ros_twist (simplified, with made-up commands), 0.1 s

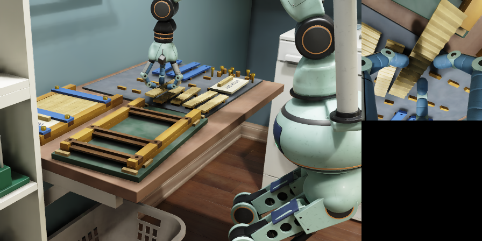R 411 -28 66, 2 -2 -100, 93 -36 2, 39, tips 0 -29 134, 23 14 133, -23 14 133. Base. Camera 149 1415 550, 12 -92 -38, -99 -15 4

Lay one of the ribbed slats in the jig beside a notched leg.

twist: {linear: {x: 0.088, y: 0.271, z: -0.002}, angular: {x: -0.03, y: -0.04, z: 0.04}}
gripper: {position: 0.025}
thumb: {thumb_x: 0.000, thumb_y: 0.000, thumb_z: 0.000}
index: {index_x: 0.000, index_y: 0.000, index_z: 0.000}
middle: {middle_x: 0.000, middle_y: 0.000, middle_z: 0.000}
cmd_vel: {linear: {x: 0.000, y: 0.000}, angular: {z: 0.00}}
